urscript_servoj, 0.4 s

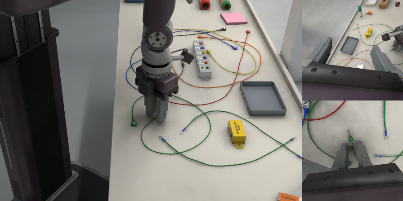R joints -28 58 29 94 -3 -2 133, 352 -33 879, 2 1 -100, 98 -21 1, 24. L joints 30 6 58 133 -44 -72 136, 353 185 1133, 81 -30 -50, -54 -73 -43, 94. Torso joints 895. Camera 753 -732 1524, -41 69 -60, 85 53 3
servoj([-0.4882, 1.0173, 0.5108, 1.6320, -0.0478, -0.0390, 2.3228]) # right
rq_move(190) # right
servoj([0.5172, 0.1107, 1.0144, 2.3232, -0.7755, -1.2591, 2.3816]) # left
rq_move(0) # left
set_torso([0.895])

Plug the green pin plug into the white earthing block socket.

servoj([-0.4915, 1.0320, 0.5180, 1.6139, -0.0037, -0.0432, 2.2815]) # right
